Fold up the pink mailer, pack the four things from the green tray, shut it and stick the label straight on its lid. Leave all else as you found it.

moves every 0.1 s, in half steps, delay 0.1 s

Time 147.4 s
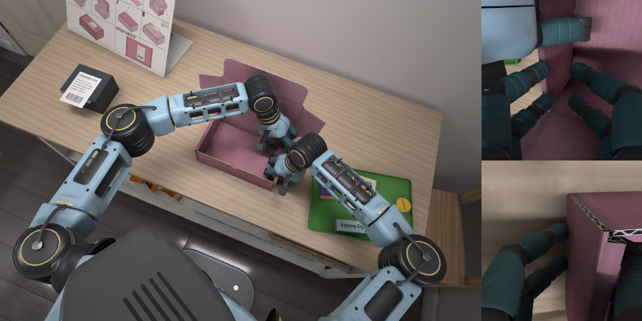C567 R545709327489599505408488538006t518500630i519522629m481523629r481500630e594646262 L543692347538592488416540536016t518515631i519482632m481484631r481515631e450646330

Rm499500500 Lm500507498
Li500512499
Ri500495499m499500500r500501500 Li500513498m500501499
Lm500497501
Ri500496499m500502501 Li500514497m500495501
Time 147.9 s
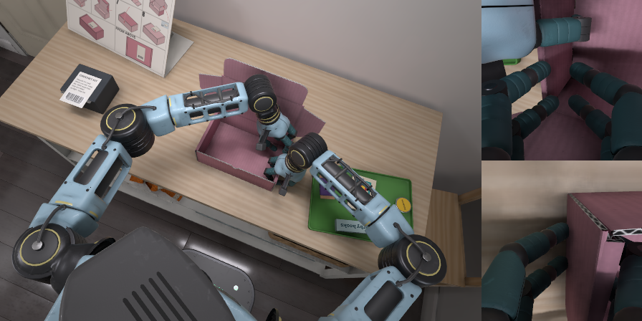C567 R545709327489599505408488538006t518500630i519522630m481523629r481499630e594646262 L543692347538591488416540536016t518515631i519482632m481489630r481515631e450646330

Ri500497499m500501501
Rt500501500i500499500m500501500r500501500 Li500515496
Rt500499500i500501500r500499500 Li500515496
Rt500497500i500503500m500502500r500497500 Li500515496
Rt500495500i500505500m500505500r500495500 Li500515496
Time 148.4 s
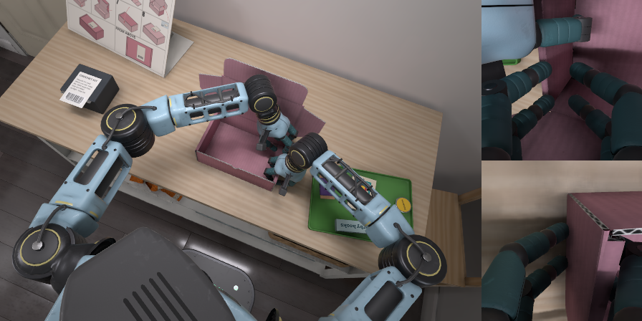C567 R545709327489599505408488538008t518499631i519524630m481525630r481499631e594646262 L543692347538592488416540536015t518515631i519483632m481485631r481515631e450646330

Rt500477500i500513500m500513501r500479500 Li500515496
Ri500509500m500509501 Li500516496
Rt500484500i500504501m500504501
Ri500497500m500497500r500492500
Ri500493500m500493500
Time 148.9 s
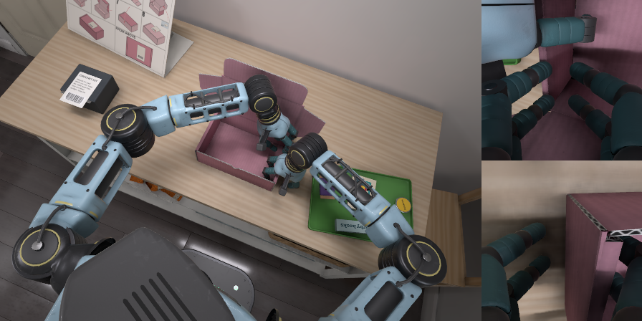C567 R545709327488599505408487538039t518477631i519533631m481534631r481479631e594646262 L544692347538592488416540536015t518515631i519483632m481485631r481515631e450646330

Ri500491500m500491500 Li500517495
Rm500492500
Rm500494500
hold
Li500518495
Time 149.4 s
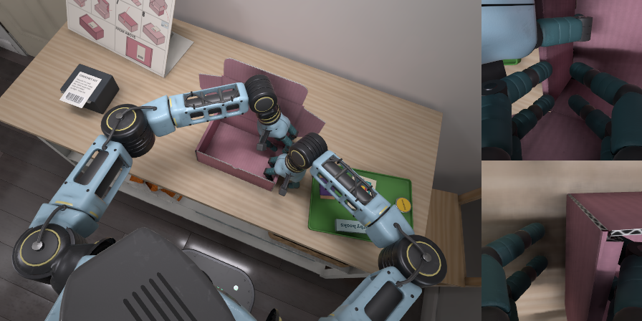C567 R545709327488599505408487538031t518477631i519524631m481524631r481477631e594646262 L544692347538592488416540536015t518515631i519484631m481485631r481515631e450646330

R497500501
R494500504
R491500504
R489500503
R489500503 Li500519494
R491500504
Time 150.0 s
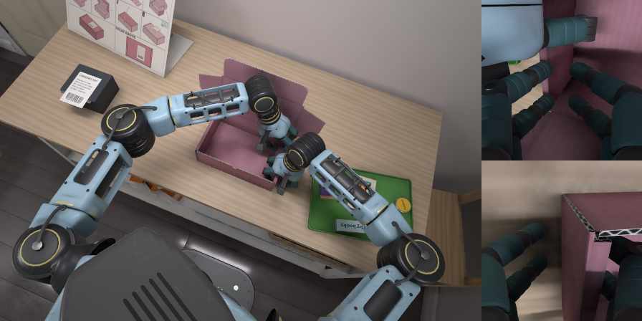C567 R544709328488599505408487537030t518477631i519523631m481523631r481477631e593646263 L544692347538592488416540536015t518515631i519484631m481485631r481515631e450646330

R494500504
hold
hold
Li500519494
hold
Li500520494
hold
hold
R498502504
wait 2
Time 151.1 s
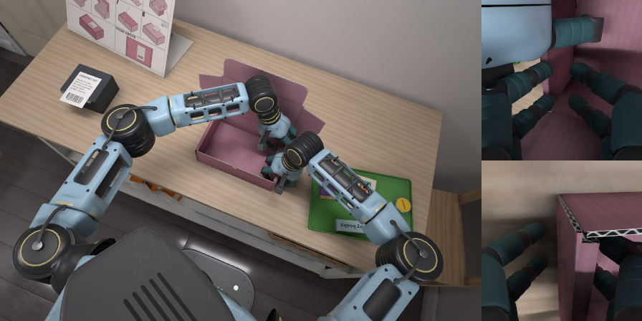C567 R543709328488599505408487538030t518477631i519523631m481523631r481477631e592646264 L544692347538592488416540536014t518515631i519484631m481485631r481515631e450646330

Li500520493
Li500521493
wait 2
R500482500498502495500t500501500i500499500m500499500r500501500
R500460500496502491500t500509497i500487496m500487496r500513496
R499434502498502495500t500504500i500496500m500496500r500504500
R502416501500500500500t500509498i500486496m500486496r500514496e504462497 Le505506498
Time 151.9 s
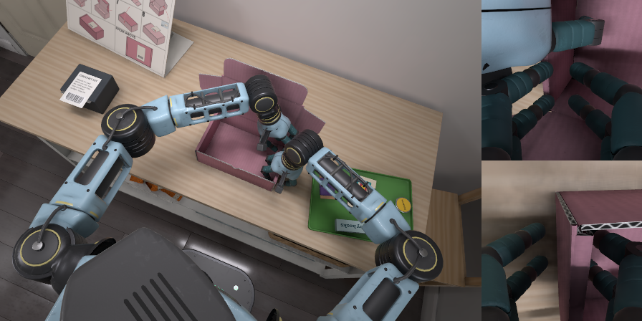C567 R543707329490599504408489538026t518479630i519521630m481521630r481479630e592645264 L544692347538592488416540536014t518515631i519485631m481485631r481515631e450646330

R507406499504500506500t500517493i500474488m500474488r500526488e514462487 Li500521493
R513410496504500509500t500498502i500503502m500503502r500496502e514464482
R521442490t500493503i500507503m500507503
R524470488t500491504i500510503m500508502r500487504
R520510488t500495501m500505501r500493502
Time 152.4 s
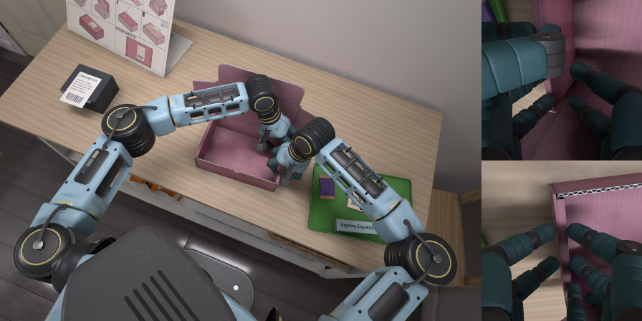C567 R544691328488599506409486538013t518485630i519514630m481516631r481487630e594638262 L544692347538591487416540536014t518515631i519485631m481485631r481515631e450647330

R512526495t500499500i500502500m500501500r500498500
R505526498
R503526499 Li500520493
R503524499i500498500
Rm500497500
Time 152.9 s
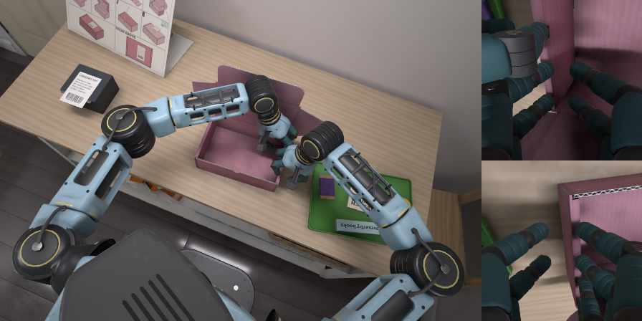C567 R547692327487599507409485538024t518481631i519521631m481521631r481481631e596639259 L544692347538592488416540536013t518515631i519485631m481485631r481515631e450647330

R503522499i500497500
Rm500496500
Ri500496500
Rm500496501
Ri500496500
Ri500495500m500495501
R503514499t500493500i500503500m500503502r500493500 L498520499
R503504499i500505500m500505502 L501514498
R494488504i500505499m500506501 L502508496
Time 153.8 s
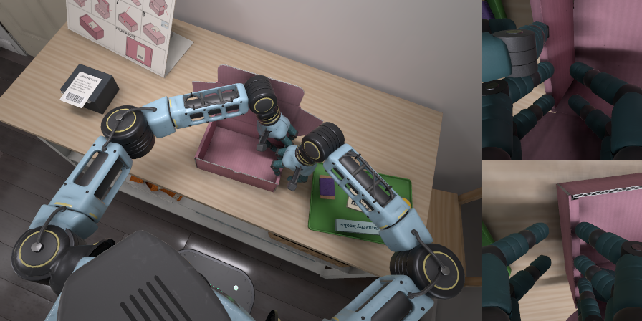C567 R547692327486599508409484538025t518480631i519521631m481521631r481480631e596639259 L544692347538592488416540536013t518515631i519485631m481485631r481515631e450647330

R478468513i500505500m500505501 L502500496
R469460518m500505501 L481486502505504507500i500517493
R473466513498500499500i500501500m500502500 L448468509508506511500
Rm500500499 L414458514511510514500i500506497
L388460517511512519500i500491503e427470519
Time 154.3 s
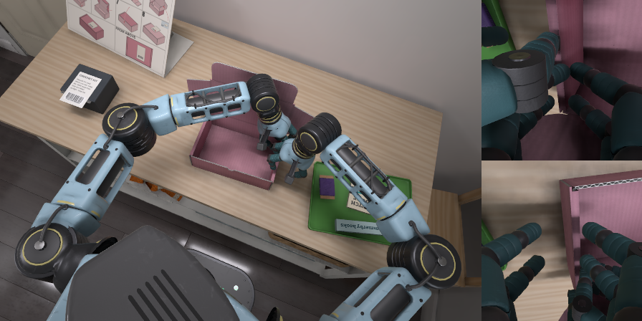C567 R544687329487599506409486538037t518474631i519527631m481527632r481474631e594637262 L542690347535593489415536538000t518515631i519501626m481485631r481515631e449645330

L371472519510514523500i500487505e419470517
L363482522510516525500i500485505
L360486523509516527500i500488504
L358488522509516527500i500493502
L383488518508514524500i500497501
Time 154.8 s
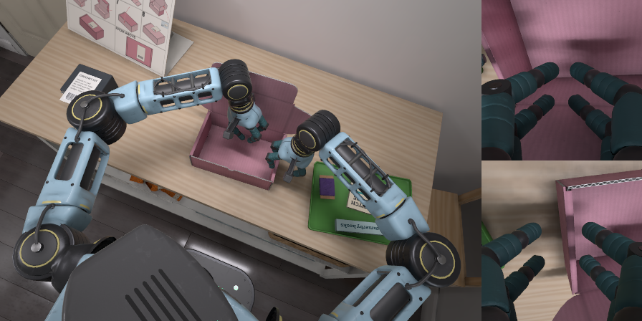C567 R543686329487599506409486538036t518474631i519526631m481526631r481474631e594637263 L517685352521598494415521548011t518515631i519488630m481485631r481515631e433640334

L423492510
hold
hold
hold
hold
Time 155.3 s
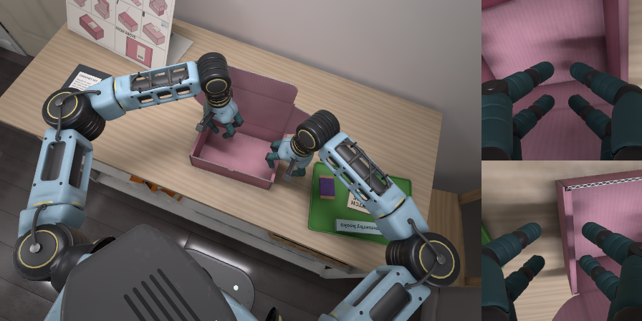C567 R543686329487599506409486538036t518474631i519526631m481526631r481474631e593637263 L502683354510599496416511553013t518515631i519485631m481485631r481515631e424639333

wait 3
R499500497
hold
hold
R505496496496500487500t500488500i500512500m500512500r500488500 L482492500502516501500t500509500i500491500m500491500r500509500
R514494494490500475500t500476500i500523500m500524500r500476500 L465486502502532501500
R548488491490498475500i500523500m500523500r500477500 L450480506504546502500
R582486484493498483500 L445478506504550502500
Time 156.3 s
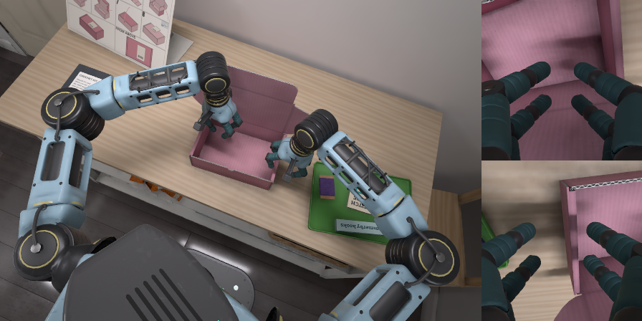C567 R544686329492600504408491538054t518464632i519534631m481534631r481466631e592636264 L500682354509599496420510559025t518521631i519480631m481480631r481520631e422638333

R612490479496496491500e535492450 L445476506504552502500e462488494
R625498474 L449476503504552502500e465484493
R630506475498496499500 L447476502505552503500e463490492
R630512475500496500500r500499500 L446478504505552503500e468490493
R627516475 L444476505504552502500
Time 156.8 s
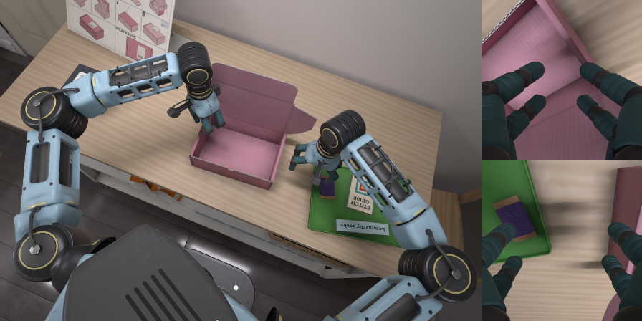C567 R565685325499600500407499536084t518450631i519550631m481550631r481450631e598634256 L489678356507600496446507584031t518524631i519476631m481476631r481524631e414636332

R627518475501496498500 L444478505503552504500
R627518475 L445476503503550504500
R627518475499496497500 L446476504504550505500
R627518475499496497500e511504470 L445476506505550503500
R620516476e508502475 L445478506504552502500
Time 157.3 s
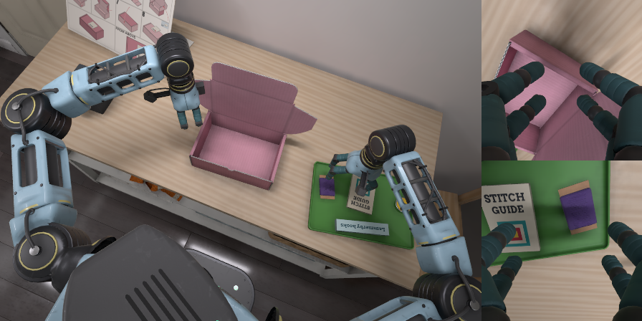C567 R591689321499600500406499534084t518450631i519550631m481550631r481450631e603637244 L478673357504600497479504598031t518524631i519476631m481476631r481524631e407635330

R585510483501498498500 L445478506504552502500
R547506488 L446478504503552504500
L445476503503552504500
L446478504503548504500
L461484502504534502500
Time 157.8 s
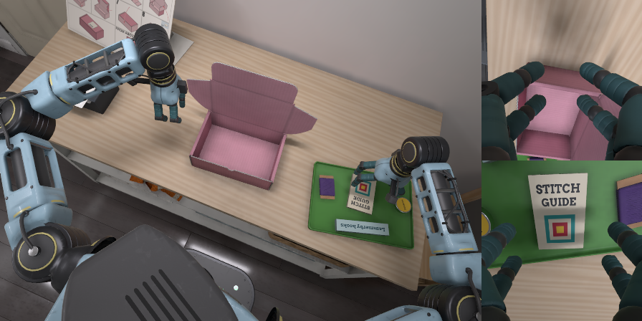C567 R607691318499600500405499532084t518450631i519550631m481550631r481450631e605637240 L467669358501600498515501599031t518524631i519476631m481476631r481524631e400634327

hold
hold
L498498499500502500500
hold
hold
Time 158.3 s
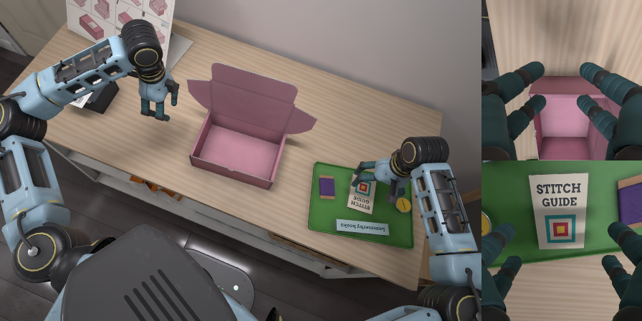C567 R607691318500600500405500533084t518450631i519550631m481550631r481450631e605637240 L462667359500600500530500595031t518524631i519476631m481476631r481524631e397634325

L499500497
hold
hold
L499500497
hold
L499500497
L499500497
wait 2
R500522496500498500500t500497500i500502500m500503500r500498500
R501546494
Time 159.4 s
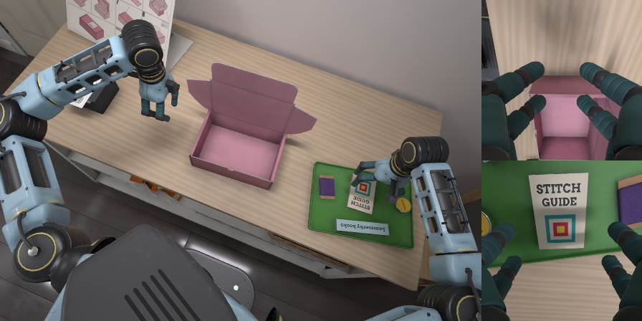C567 R607691318500600500405500533084t518450631i519550631m481550631r481450631e605637240 L462667359500600500530500595031t518524631i519476631m481476631r481524631e397634325

R502566492500496500500i500502500r500498500
R502572492m500501500
R500566496
R500556496
R499542497
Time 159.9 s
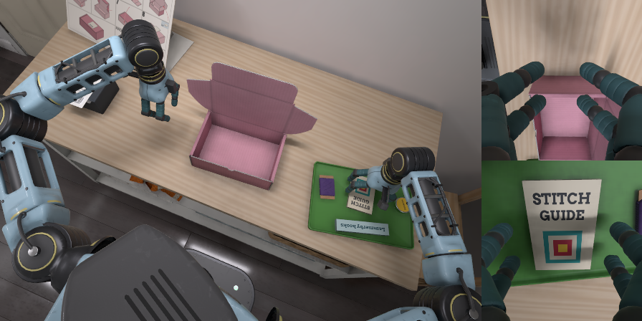C567 R608704317500600500405500531089t518447631i519552631m481552631r481448631e605641240 L462667359500600500530500595031t518524631i519476631m481476631r481524631e397634325

R497534496
hold
R498510499
hold
hold
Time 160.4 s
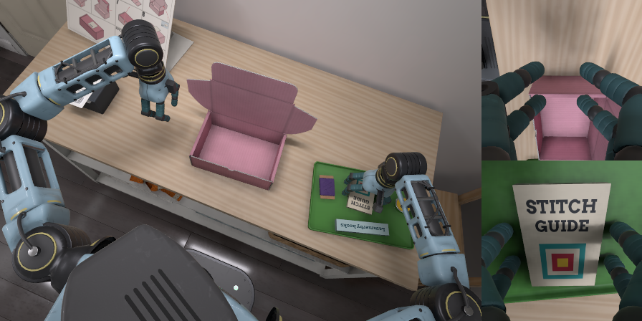C567 R608709317500600500405500531089t518447631i519552631m481552631r481448631e605643240 L462667359500600500530500595031t518524631i519476631m481476631r481524631e397634325

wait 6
Rt500504500i500495500m500495500r500504500
hold
Rt500504500r500504500
Rt500504500i500495500m500495500r500505500
Rt500504500i500495500m500495500
Rt500504500i500495500m500495500r500505500
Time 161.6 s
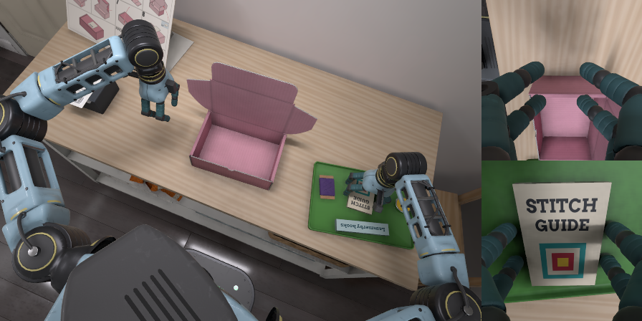C567 R608709317500600500405500531080t518451631i519547631m481548631r481452631e604643240 L462667359500600500530500595031t518524631i519476631m481476631r481524631e397634325

Rt500504500i500495500m500495500r500505500
Rt500505500i500495500m500495500r500505500
Ri500499500m500499500r500499500
R498498499t500503500i500495500m500495500r500505500
Rt500506500i500489500m500489500r500511500
Rt500509500i500484499m500484499r500516499
R498494499
R499486497i500486499m500486499
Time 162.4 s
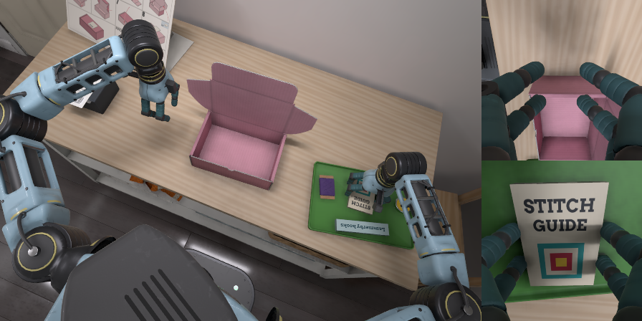C567 R608709317500600500405500531070t518456631i519542631m481542631r481456631e604643240 L462667359500600500530500595031t518524631i519476631m481476631r481524631e397634325

R499472497
R499456497
R498444499
R498436499e501476503
R498444499
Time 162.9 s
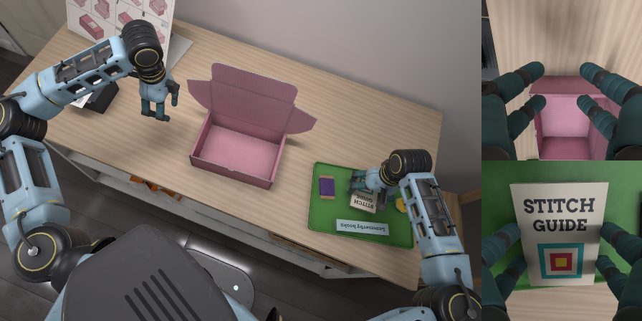C567 R608704317500600500405500531070t518456631i519542631m481542631r481456631e605642240 L462667359500600500530500595031t518524631i519476631m481476631r481524631e397634325

hold
hold
hold
hold
R473470509
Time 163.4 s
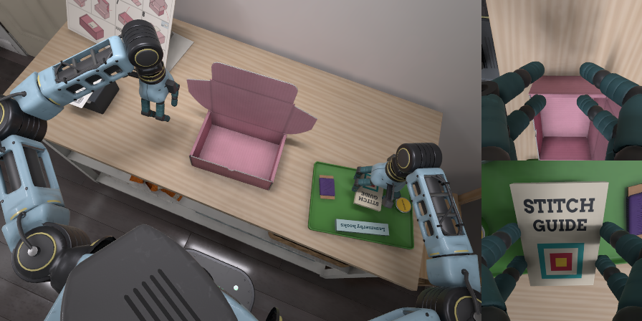C567 R608697317500600500405500531070t518456631i519542631m481542631r481456631e605639240 L462667359500600500530500595031t518524631i519476631m481476631r481524631e397634325

R444446516
R408442529
R385456535
R371470542e477486558
R366476542e472484564
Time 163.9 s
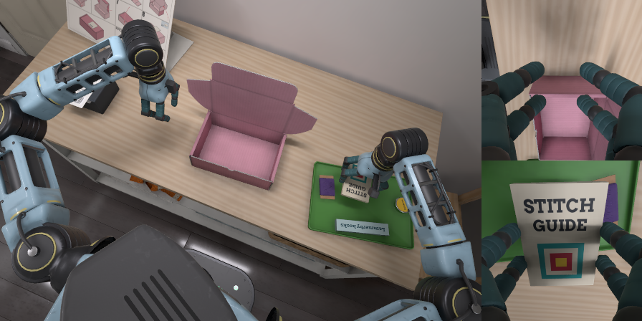C567 R594689322500600500405500531070t518456631i519542631m481542631r481456631e604637244 L462667359500600500530500595031t518524631i519476631m481476631r481524631e397634325

R365478541 Le504500502
R365478541
R364480542
R364486542
R364490542
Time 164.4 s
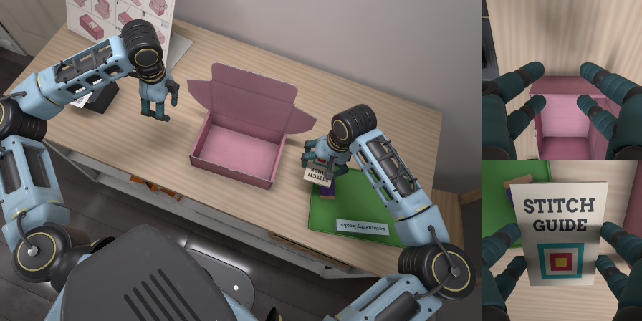C567 R566685331500600500405500531070t518456631i519542631m481542631r481456631e597633258 L462667359500600500530500595031t518524631i519476631m481476631r481524631e397634325

R364494542
R364496542
R364496542
R365498543
R366500542e398494567
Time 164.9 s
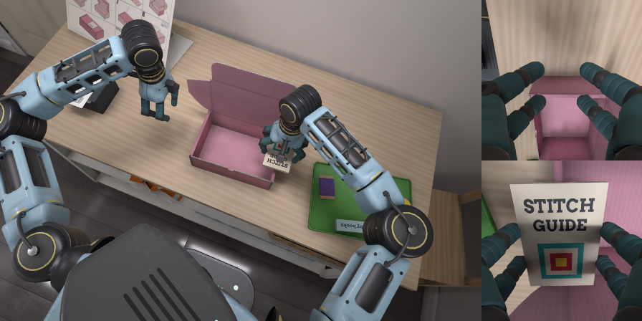C567 R539684340500600500405500531070t518456631i519542631m481542631r481456631e582633274 L462667359500600500530500595031t518524631i519476631m481476631r481524631e397634325

R371508542
R382518538
R414542528
R452570516
R482590504
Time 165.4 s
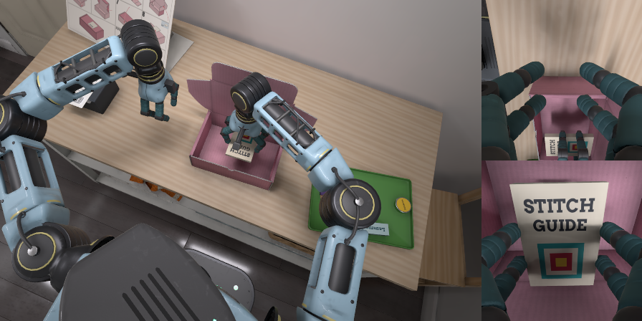C567 R515688348500600499405500531070t518456631i519542631m481542631r481456631e562634286 L462667359500600500530500595031t518524631i519476631m481476631r481524631e397634325

R498596499
R502588496
R502574496e496534500
R501556498e496520498
R501538498
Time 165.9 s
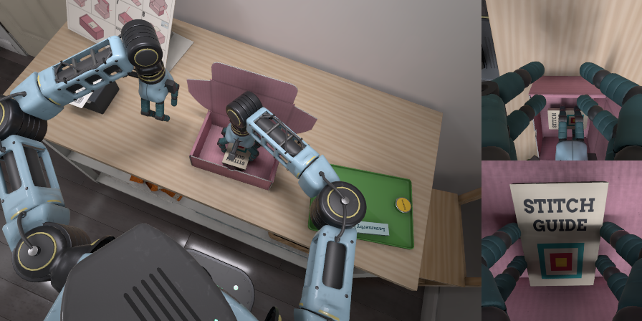C567 R514706348500600500405500531070t518456631i519542631m481542631r481456631e560643287 L462667359500600500530500595031t518524631i519476631m481476631r481524631e397634325

R502522496
hold
R502502496
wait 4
R502498496
hold
hold
R502500496t500506500i500490500m500490500r500511500
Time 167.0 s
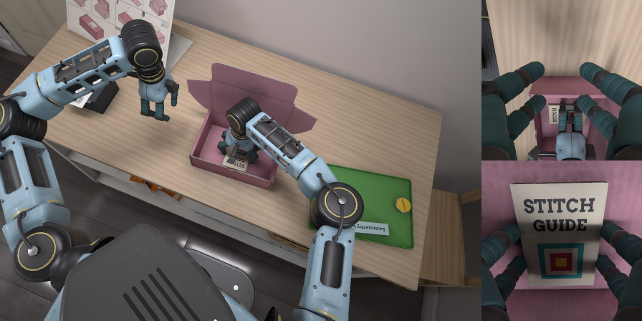C567 R514710348500600500405500531070t518456631i519542631m481542631r481456631e559644287 L462667359500600500530500595031t518524631i519476631m481476631r481524631e397634325

Rt500502500i500497500m500497500r500504500
Rt500499500i500501500m500501500r500499500
Rt500497500i500503500m500503500r500497500
Rt500495500i500505500m500505500r500495500
Rt500492500i500509500m500509500r500492500
Rt500493500i500510500m500507500r500494500
Rt500497500i500509500m500504500r500497500
R502496496i500503500r500499500
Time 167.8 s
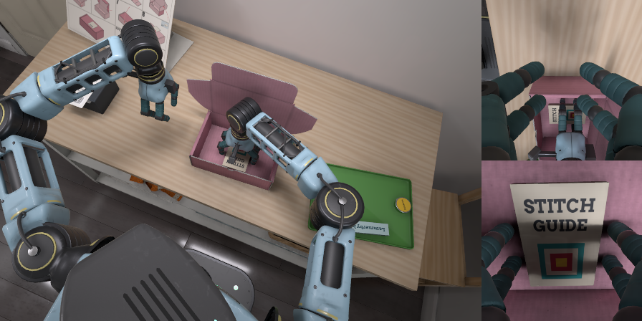C567 R514710348500600500405500531087t518448631i519551631m481551631r481449631e560645287 L462667359500600500530500595031t518524631i519476631m481476631r481524631e397634325

R502482496t500501500i500499500
R502462496t500502500i500496500m500496500r500503500
R501426498
R505394496500502500500t500501500i500499500m500501500r500499500
R522380489500508500500t500499500r500498500
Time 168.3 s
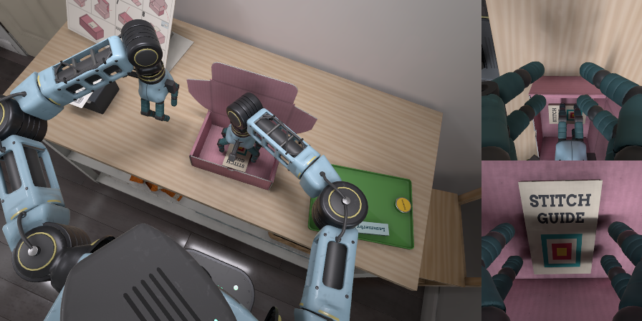C567 R514703348500600500405500531085t518449631i519550631m481548631r481451631e560642287 L462667359500600500530500595031t518524631i519476631m481476631r481524631e397634325

R544388475500516500500t500499500m500503500
R577422459500528500500e574462466
R603456443500538500500e599478447
R624480433500546500500e607486436
R630490430497548501500e606496424
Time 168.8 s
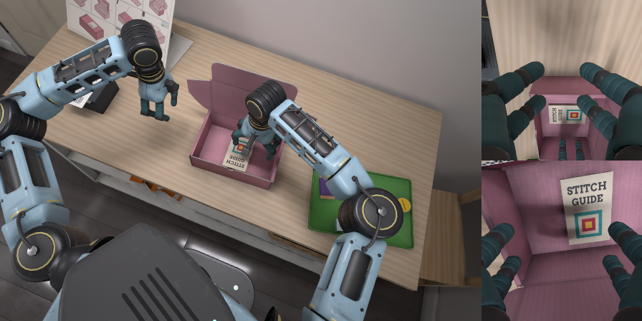C567 R526685342500600501411499546086t518449631i519551631m481551631r481449631e571634282 L462667359501600499530500595031t518524631i519476631m481476631r481524631e397634325

R631494428497548501500e598498418
R631496428497548501500
R631498428498550499500
R633500429498550499500
R633506429498550499500
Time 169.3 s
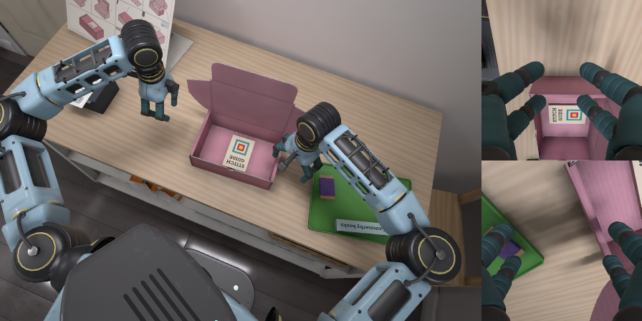C567 R552684328500600501431499573086t518449631i519551631m481551631r481449631e592633264 L462667359501600499530500595031t518524631i519476631m481476631r481524631e397634325

R630510430498550499500
R630514430498550499500e546508402
R630516430498550499500e539504398
R630516430498548499500
R629516429498548499500
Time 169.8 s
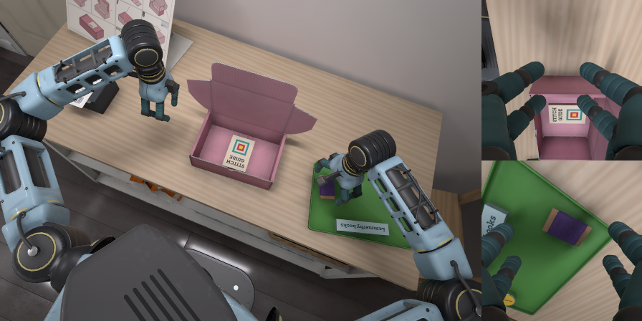C567 R579686315500600501460499592086t518449631i519551631m481551631r481449631e604635244 L462667359500600500530500595031t518524631i519476631m481476631r481524631e397634325

R628516431498548499500
R628516431500550500500
R628516431500550500500
R621516434498546499500
R588510451499534497500
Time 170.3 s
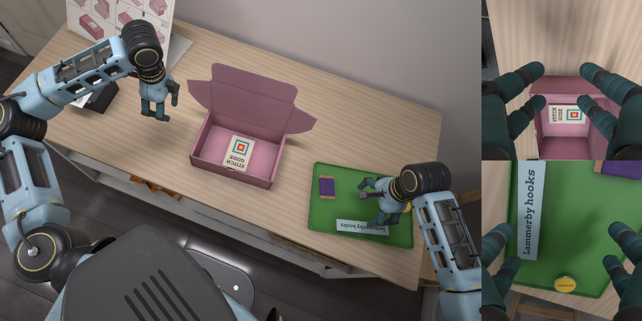C567 R606690301499600501494499600086t518449631i519551631m481551631r481449631e607637225 L462667359500600500530500595031t518524631i519476631m481476631r481524631e397634325

R548506473499518497500
hold
hold
R498498499
hold
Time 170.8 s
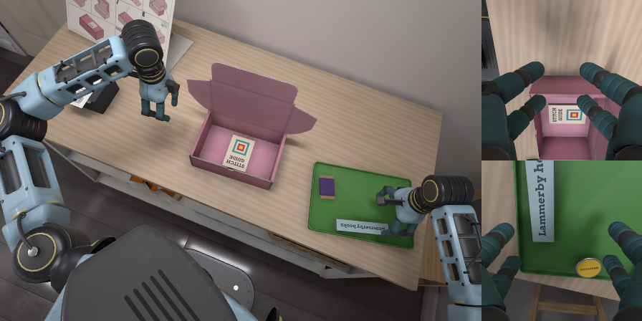C567 R614691296500600501505499600086t518449631i519551631m481551631r481449631e607638219 L462667359500600500530500595031t518524631i519476631m481476631r481524631e397634325

hold
hold
R496498500
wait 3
R498498499
hold
hold
R498504495t500512500i500489500m500489500r500511500
R497510492500502500500
